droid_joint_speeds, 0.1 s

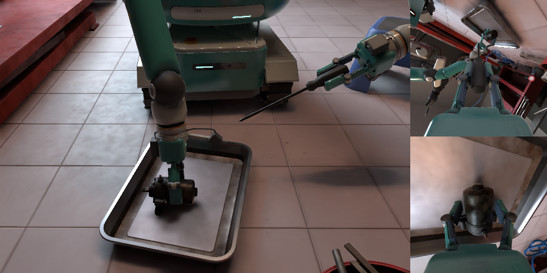R joints 5 96 47 -41 24 123, 650 -139 35, 28 4 -96, 96 -10 27, 68. L joints 30 69 71 43 69 -118, 543 206 246, 8 -90 -43, 89 26 -38, 22. Torso joints 18. Camera 1184 -122 566, -81 7 -58, 9 100 0

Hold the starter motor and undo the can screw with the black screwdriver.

[0.00, 0.00, 0.00, 0.00, 0.00, 0.00, 0.29, 0.00, 0.00, 0.00, 0.00, 0.00, 0.00, 1.00, 0.000]
